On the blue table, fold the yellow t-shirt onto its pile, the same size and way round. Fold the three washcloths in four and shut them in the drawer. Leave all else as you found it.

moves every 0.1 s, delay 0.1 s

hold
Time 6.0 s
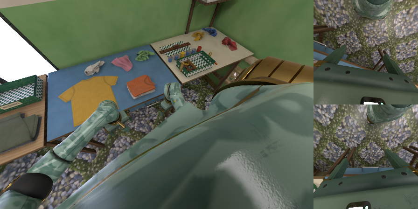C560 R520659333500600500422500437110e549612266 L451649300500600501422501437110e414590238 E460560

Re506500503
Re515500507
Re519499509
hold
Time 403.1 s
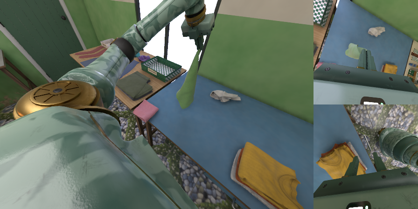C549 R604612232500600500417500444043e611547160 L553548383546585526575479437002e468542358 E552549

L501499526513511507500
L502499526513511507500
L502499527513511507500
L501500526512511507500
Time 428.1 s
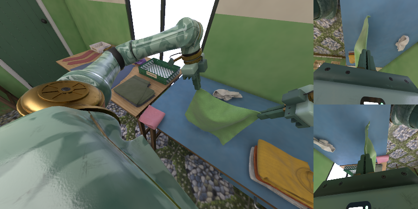C549 R594576307478591534438514423003e608543217 L548575342540591488557486581002e458549357 E552549

R509498500500498499500 L506499497500498499500 B493515491
R509499500500498500500 L507499497500498500500 B493514491
R509500501 L507500498 B493514491
R508500500500499500500 L506499497501499500500 B494514492
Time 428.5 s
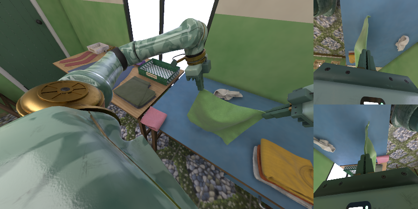C549 R598575307477592533441514421003e608542218 L551575341540591489555486582002e461549357 E552549

R507499500 L505499497500498500500 B494513492
R507500500500499500500 L505500498500498500500 B494512492
R507500500500498500500 L505500497 B494511493
R507499500 L505499497500499499500 B494511493
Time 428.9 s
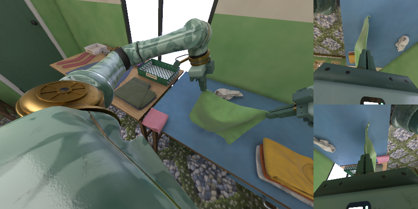C549 R602575307476592533442514420003e607542219 L553575340540591490553486584002e464549357 E552549

R506499500501499500500 L505499498500498499500 B495511494
R505499500 L504499499 B495510494
R506500501500500500500 L504500499500499500500 B495509494
R505499500500499500500 L504499498 B496508495
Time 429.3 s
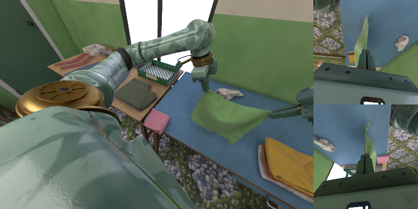C549 R605576307476591533444514418003e607543219 L556575339541591490551486585002e466550357 E552549

R504499500 L503499498501499500500 B497507496
R504500500 L503500498 B497506496
R503500500 L503500498500499500500 B497505497
R502499499500500500500 B498504498
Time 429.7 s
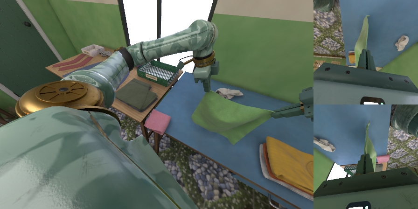C549 R607576308475591532445514418003e606542220 L557575339541591491550486585002e468550357 E552549

R502499500 L501499500 B498504498
R502499500500500500500 L501499500
B499501499
hold
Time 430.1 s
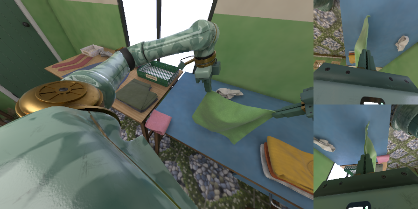C549 R608575308475591532445514417003e606542221 L558575339541591491550486586002e469549357 E552549

R500500499500500500500
hold
hold
hold
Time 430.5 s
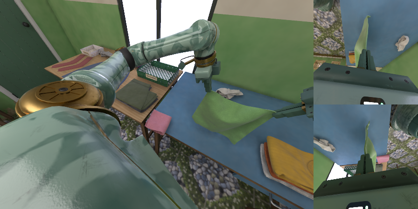C549 R608575308475591532446514417003e606542221 L558575339541591491550486586002e469549357 E552549

hold
hold
E496500
E476503
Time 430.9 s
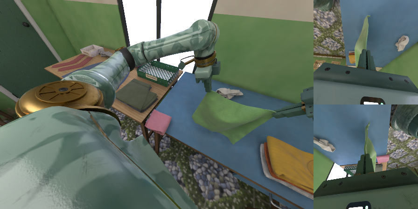C549 R608575308475591532446514417003e606542221 L558575339541591491550486586002e469549357 E552549

E446507
E412512
E388515
E380516
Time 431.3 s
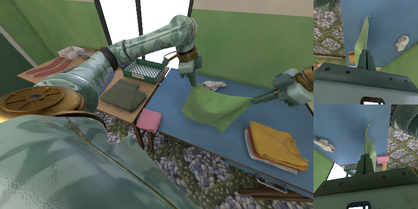C550 R592575327470591527462514409003e606542241 L537574348542591499533486593002e446549349 E541550

E389514
E415511
hold
hold
